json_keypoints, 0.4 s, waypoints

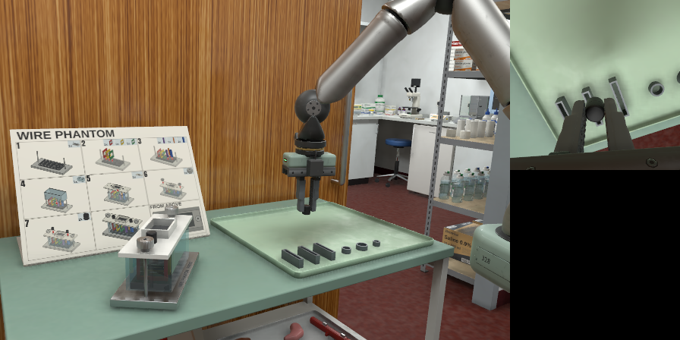R 412 -276 975, 0 0 -100, -100 -6 0, 18. Base. Camera 739 643 1242, -21 -96 -19, -98 21 4
{"arm": {"points": [412.5, -276.2, 1094.5, 431.0, -275.4, 974.5, 393.2, -277.5, 974.6]}, "base": [0.0, 0.0, 0.000]}

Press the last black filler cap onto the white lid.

{"arm": {"points": [504.9, -263.4, 1117.3, 515.0, -263.0, 997.3, 495.0, -264.2, 997.3]}}
